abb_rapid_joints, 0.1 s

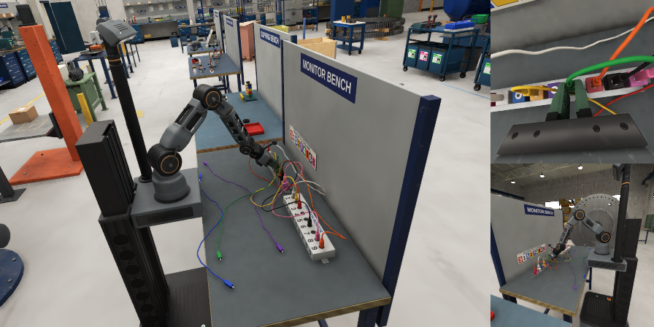R joints -26 43 111 50 -26 -28, 572 179 74, 72 -2 -69, -1 -100 1, 13. Torso joints 573. Base. Camera 234 -1137 853, 12 86 -49, 98 -18 -8
MoveAbsJ [-25.8,42.9,111.5,49.6,-25.7,-28.1], vmax, fine, tool0;
g_MoveTo 12.8;
Set_torso [573.4];
Set_base [0.0,0.0,0.0];

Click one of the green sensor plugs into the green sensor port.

MoveAbsJ [-25.7,44.3,110.9,48.3,-25.9,-26.8], vmax, fine, tool0;
g_MoveTo 0.0;
